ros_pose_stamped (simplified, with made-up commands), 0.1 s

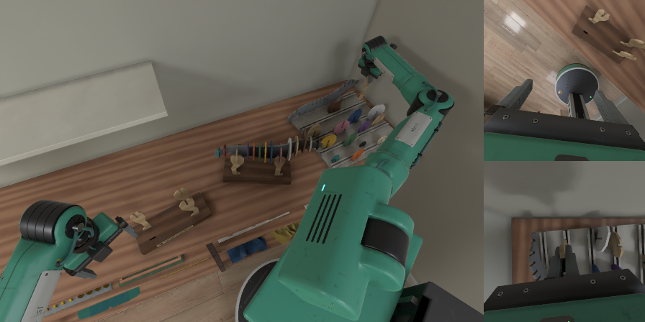R 284 -972 187, -12 -35 -93, -94 34 0, 5. L 477 252 380, -1 0 -100, 0 -100 0, 110. Base. Camera 122 159 994, 37 -41 -83, -78 -62 -4
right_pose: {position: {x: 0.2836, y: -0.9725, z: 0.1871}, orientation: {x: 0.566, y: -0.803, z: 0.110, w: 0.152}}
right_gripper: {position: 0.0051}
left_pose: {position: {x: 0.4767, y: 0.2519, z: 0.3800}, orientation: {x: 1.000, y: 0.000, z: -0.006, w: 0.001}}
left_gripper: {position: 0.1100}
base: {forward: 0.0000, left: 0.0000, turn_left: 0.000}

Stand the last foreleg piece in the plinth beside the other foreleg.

right_pose: {position: {x: 0.3010, y: -0.9291, z: 0.2126}, orientation: {x: 0.612, y: -0.764, z: 0.126, w: 0.158}}
right_gripper: {position: 0.0000}
left_pose: {position: {x: 0.4766, y: 0.2521, z: 0.3806}, orientation: {x: 1.000, y: 0.000, z: -0.005, w: 0.002}}
base: {forward: 0.0000, left: 0.0000, turn_left: 0.001}
